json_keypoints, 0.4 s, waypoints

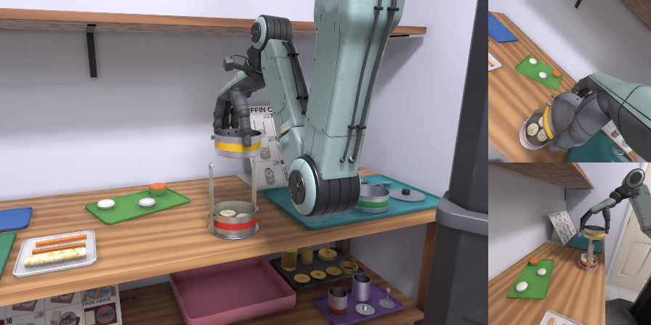R 444 -207 249, 0 -1 -100, 92 -40 0, 115, tips 24 -7 149, 27 133 145, 4 122 148, -18 115 146. Base. Camera -114 542 433, 56 -79 -26, -82 -58 1
{"arm": {"points": [443.9, -205.6, 369.4, 381.8, -179.8, 249.3, 505.7, -233.3, 249.5], "thumb": [23.9, -7.0, 148.6], "index": [27.1, 132.6, 145.4], "middle": [4.1, 121.6, 148.1], "ring": [-17.9, 115.4, 145.8]}, "base": [0.0, 0.0, 0.000]}

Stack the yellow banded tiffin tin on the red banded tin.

{"arm": {"points": [450.1, -196.8, 365.5, 395.5, -173.4, 245.2, 505.7, -220.7, 245.8], "thumb": [21.3, 5.3, 150.5], "index": [27.0, 132.6, 145.4], "middle": [5.0, 114.1, 148.4], "ring": [-17.3, 108.8, 146.5]}}
